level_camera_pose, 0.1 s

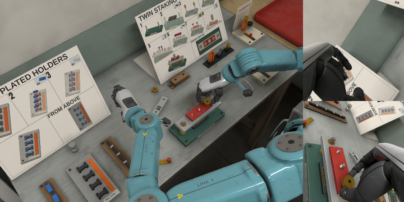R 181 894 655, 0 100 0, -100 0 8, 16, tips 15 25 124, 16 67 125, 7 44 73. L -127 834 593, -42 84 35, 35 50 -79, 27, tips 16 -18 106, 16 -76 108, 6 -43 74. Base. Camera 1006, -2 81 59, 100 2 0
R545724414500600500400500508016t500500500i500500500m500500500 L468708398458584535535550421027t500500500i500500500m500500500 B500500500

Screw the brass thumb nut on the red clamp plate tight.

R545724414500600500400500508013t486503500i512497500m500500499
